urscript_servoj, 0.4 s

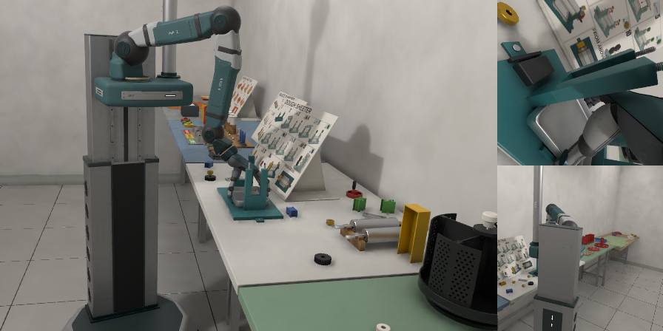R joints -46 66 124 -54 -36, 371 307 883, 40 -10 -91, 27 96 1, 96, tips 15 -14 122, 21 110 122, 4 108 123. Torso joints 849. Base. Camera 1670 -423 1389, -84 47 -26, 47 88 6
servoj([-0.7977, 1.1594, 2.1581, -0.9437, -0.6368])
rq_move(0)
set_thumb([0.015, -0.014, 0.122])
set_index([0.021, 0.110, 0.122])
set_middle([0.004, 0.108, 0.123])
set_torso([0.849])
set_base([0.000, 0.000, 0.0000])

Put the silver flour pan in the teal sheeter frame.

servoj([-0.7978, 1.1671, 2.1521, -0.9459, -0.6366])
set_thumb([0.015, -0.015, 0.121])
set_index([0.021, 0.111, 0.121])
set_middle([0.004, 0.109, 0.122])
set_base([0.000, 0.000, -0.0004])
